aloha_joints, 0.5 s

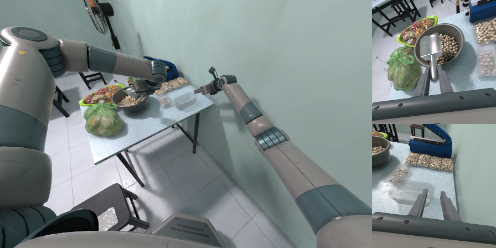R joints 60 5 -43 61 -129 54 -13, 888 59 114, 56 57 -60, 71 -70 0, 38. L joints 106 35 -120 98 -114 95 109, 694 381 163, 25 63 -73, 76 -60 -25, 21. Torso joints 589. Camera 135 15 603, 66 11 -74, 17 -99 0
[1.843, 0.616, -2.097, 1.712, -1.983, 1.663, 1.906, 0.17, 1.048, 0.093, -0.742, 1.057, -2.252, 0.944, -0.233, 0.30, 0.589]

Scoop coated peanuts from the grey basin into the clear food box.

[1.850, 0.553, -2.142, 1.551, -1.855, 1.733, 1.472, 0.00, 1.065, 0.029, -0.749, 0.896, -2.236, 0.862, -0.301, 0.30, 0.589]
